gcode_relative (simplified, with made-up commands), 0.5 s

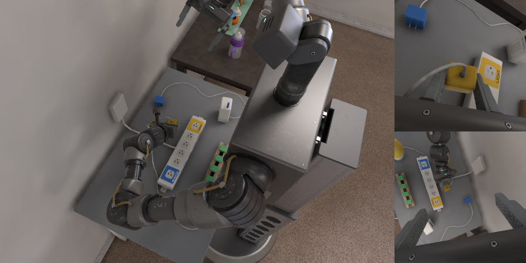R 362 -165 550, 36 34 -87, 93 -10 34, 110. L 420 -84 89, -1 -74 -67, -97 -15 18, 41. Base. Camera 103 472 1176, 16 -46 -87, -91 -40 4

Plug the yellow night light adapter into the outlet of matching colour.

T2 G91 G1 X-6.2 Y-10.1 Z-0.9 A0.8 B-8.4 C-6.7 S31.2
